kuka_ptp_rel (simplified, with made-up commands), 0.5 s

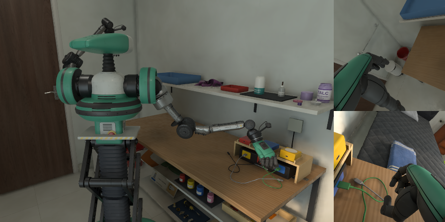R joints 6 32 107 74 -33 -75 52, -131 -791 89, 12 -13 -99, -92 -39 -6, 11, tips 17 28 106, 17 66 108, 6 43 74, -10 40 66, -22 39 59. L joints 114 20 -54 79 68 -115 49, 484 77 625, 0 0 -100, -100 0 0, 96, tips 15 12 123, 21 -106 124, 4 -106 125, -13 -107 122, -28 -104 102. Torso joints 326. Base. Camera -1097 -319 636, 97 2 -26, 2 -100 -1

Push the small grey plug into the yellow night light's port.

R: PTP_REL {A1 1.83, A2 -7.54, A3 -0.56, A4 1.16, A5 -6.56, A6 4.23, A7 11.49}
R: GRIP(11.3)
